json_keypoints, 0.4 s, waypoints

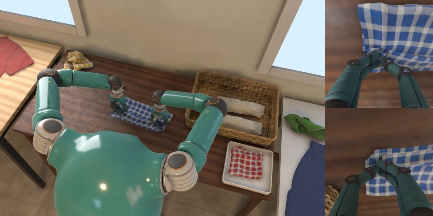R 442 -53 780, 0 0 -100, 13 99 0, 0, tips 0 -7 145, 12 3 145, -12 5 147. L 464 180 780, 0 -1 -100, -15 -99 1, 0, tips 0 9 146, 12 -4 147, -12 -5 147. Base. Camera -331 -268 2050, 56 15 -81, 27 -96 2
{"right": {"points": [442.4, -53.3, 900.1, 440.5, -63.0, 780.1, 443.1, -43.2, 780.1], "thumb": [0.0, -6.6, 144.7], "index": [11.5, 2.5, 144.9], "middle": [-11.5, 4.6, 146.8]}, "left": {"points": [464.2, 180.3, 900.1, 462.6, 169.6, 780.1, 465.6, 189.4, 780.0], "thumb": [0.0, 8.7, 145.6], "index": [11.5, -4.4, 146.6], "middle": [-11.5, -4.8, 146.6]}, "base": [0.0, 0.0, 0.000]}

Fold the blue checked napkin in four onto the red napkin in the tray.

{"right": {"points": [442.3, -53.1, 897.8, 440.4, -62.9, 777.8, 443.0, -43.1, 777.8], "thumb": [0.0, -2.2, 142.8], "index": [11.5, 1.0, 144.2], "middle": [-11.5, -0.8, 144.5]}, "left": {"points": [464.3, 180.1, 898.3, 462.6, 169.5, 778.4, 465.6, 189.2, 778.3], "thumb": [0.0, 0.9, 142.3], "index": [11.5, 0.4, 144.5], "middle": [-11.5, -0.1, 144.6]}}
